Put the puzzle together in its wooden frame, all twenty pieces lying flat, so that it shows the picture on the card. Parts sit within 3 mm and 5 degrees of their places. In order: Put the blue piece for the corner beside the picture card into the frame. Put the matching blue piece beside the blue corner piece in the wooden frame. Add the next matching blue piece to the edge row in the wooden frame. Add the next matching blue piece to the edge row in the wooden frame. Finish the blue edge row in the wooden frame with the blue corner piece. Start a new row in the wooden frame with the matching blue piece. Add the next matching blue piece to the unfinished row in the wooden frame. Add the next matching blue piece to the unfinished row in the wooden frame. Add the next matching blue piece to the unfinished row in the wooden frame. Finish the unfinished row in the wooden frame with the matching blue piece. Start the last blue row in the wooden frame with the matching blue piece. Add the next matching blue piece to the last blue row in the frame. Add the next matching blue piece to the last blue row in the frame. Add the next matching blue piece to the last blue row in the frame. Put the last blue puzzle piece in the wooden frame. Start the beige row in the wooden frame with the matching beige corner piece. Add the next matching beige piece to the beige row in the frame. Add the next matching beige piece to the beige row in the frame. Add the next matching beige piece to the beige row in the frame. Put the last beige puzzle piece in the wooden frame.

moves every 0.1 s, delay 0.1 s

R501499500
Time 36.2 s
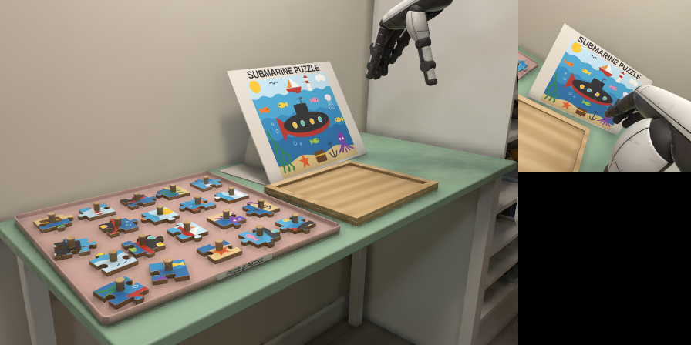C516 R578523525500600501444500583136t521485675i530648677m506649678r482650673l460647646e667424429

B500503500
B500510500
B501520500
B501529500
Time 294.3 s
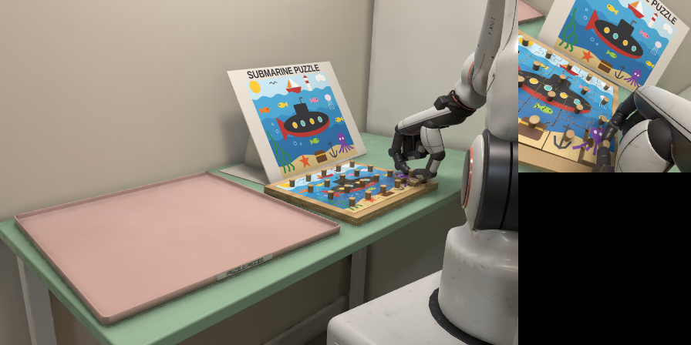C516 R589582519497600502448496585001t524550654i526580656m509564589r485561579l469560572e586457414

R498499498497501495500
R497499497496501495500
R498500498497501496500
R499501499499500497500
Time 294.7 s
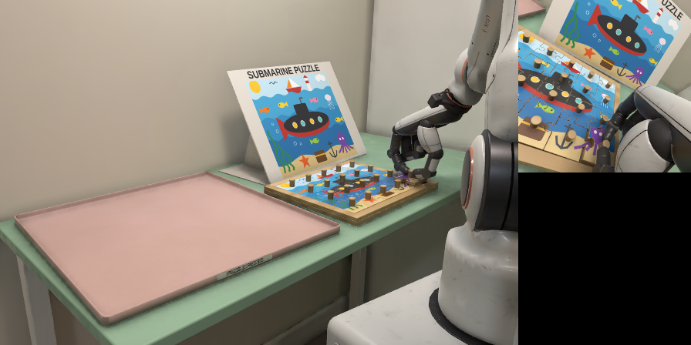C516 R589582518502600498449503586001t524550654i526580656m509564589r485561579l469560572e585456414

R500502499
R500503499
R500504499
R500504500
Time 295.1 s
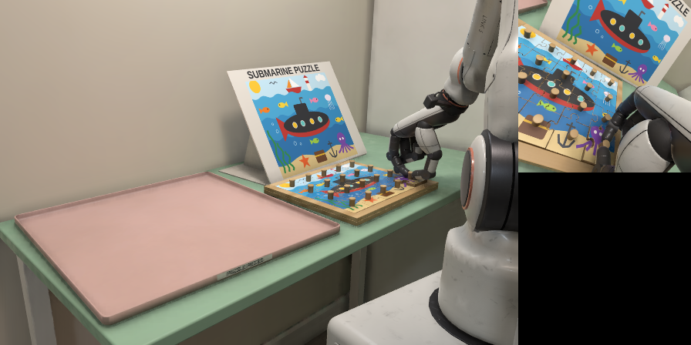C516 R589583518504600498449504586001t524550654i526580656m509564589r485561579l469560572e584456414

R500504500
R500502499t502506497
hold
R500500499
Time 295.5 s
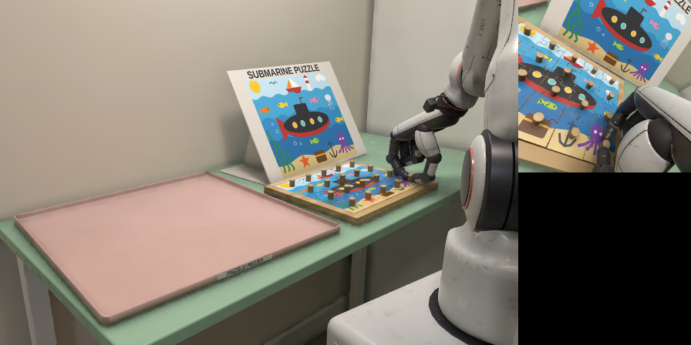C516 R589585518504600497449504586000t525550654i526580656m509564589r485561579l469560572e585457415

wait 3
Rt500503499i500498499
R500499499t500501500i500499500
R500498499t500499500i500501500
Rt500498500i500501500
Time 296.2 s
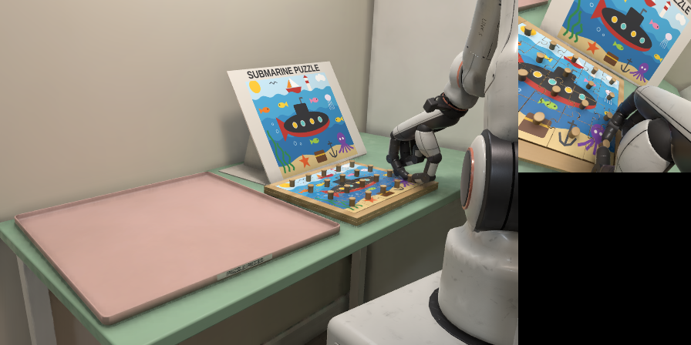C516 R589585518504600498449504586001t525550654i526581657m509564589r485561579l469560572e585457415

R499497500t500498499i500502499
R499496500t501498500i500503500
R500493499t501497500i500503500
R500488499t500498500i499504500m500499504r500499502l500499502
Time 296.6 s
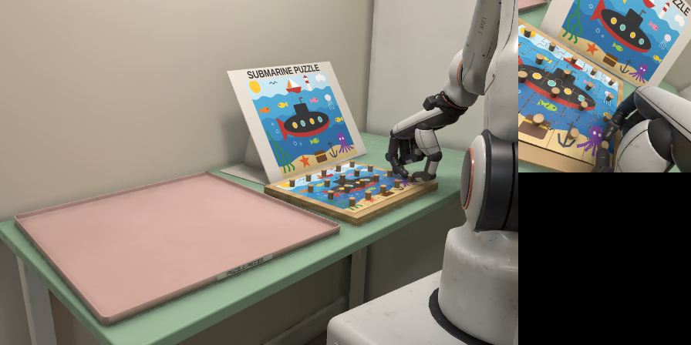C516 R588584518504600498449504586006t525547654i526584656m509564589r485561579l469560572e584457414

R500478499t499499500m500499508r500500505l500500505
R500469499t499499501i499503501m499499508r500498505l501498505
R501458498500499500500t499494501i499507500m499500508r500497509l501497508
R502451496499497501500t499491501i499510500m500500503
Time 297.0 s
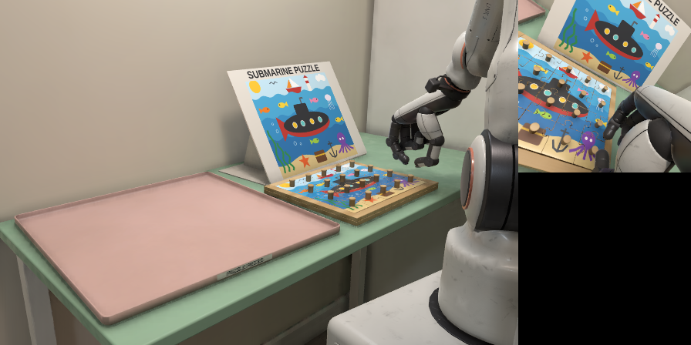C516 R589570518504600498448504586011t525544654i525590657m509563599r486558587l469557579e583454407

R506448492500494501500t499492501m500500503r500501504l500500502
R509451487500491502500t500496500m500500503r500500503l501500502
R512469481500487503500m500499505
R514488479500485503500
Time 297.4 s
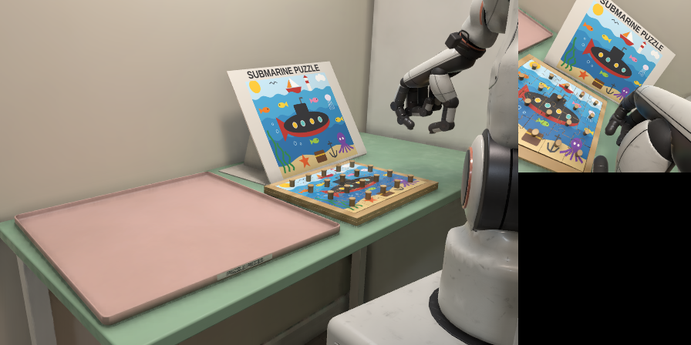C516 R591552514502600500440502580023t524536655i524597656m509563602r486558592l469556583e581452400

R512499484500488502500r500499501l501500501
R508501490499493501500
R503501495498497501500
hold
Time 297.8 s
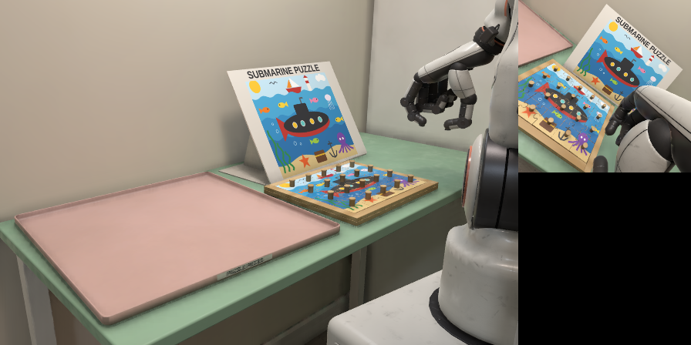C516 R596551508500600501429499570022t524536655i524597656m509562605r486557594l470556584e583452399

hold
hold
hold
hold
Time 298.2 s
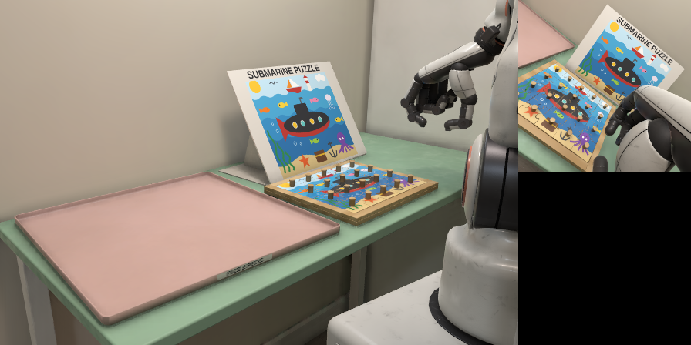C516 R596551508500600500428500570022t524536655i524597656m509562605r486557594l470556584e583452400

hold
hold
hold
hold
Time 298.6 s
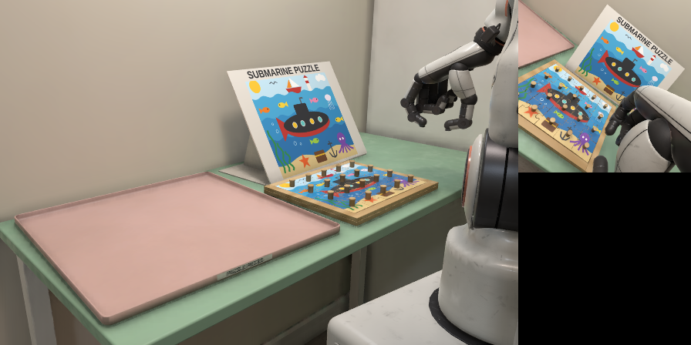C516 R596551508500600500428500570022t524536655i524597656m509562605r486557594l470556584e583452400

hold
hold
hold
hold
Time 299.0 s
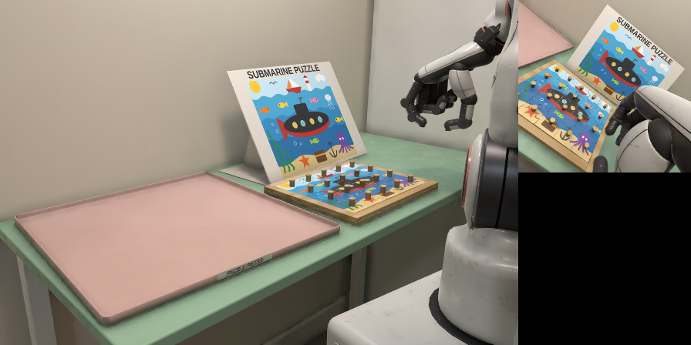C516 R596551508500600500428500570022t524536655i524597656m509562605r486557594l470556584e583452400

done
